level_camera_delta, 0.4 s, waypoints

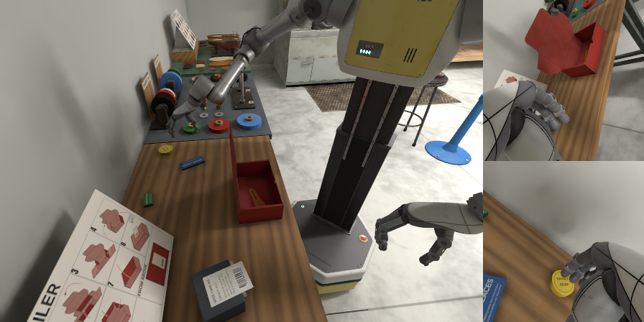R -277 602 903, -1 100 -4, -99 -1 -15, 90, tips 10 -2 133, 25 104 135, 6 105 135, -11 105 131. L 334 472 255, -15 96 -22, 82 0 -57, 59, tips 12 -13 134, 25 -88 135, 7 -88 136, -12 -89 131. Base. Camera 715, -2 65 76, 100 2 0

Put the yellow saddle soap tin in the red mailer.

R402509506500504500501t500500500i500500500m500500500r500500500 L500500500500500500501t500500500i500500500m500500500r500500500 B500500500
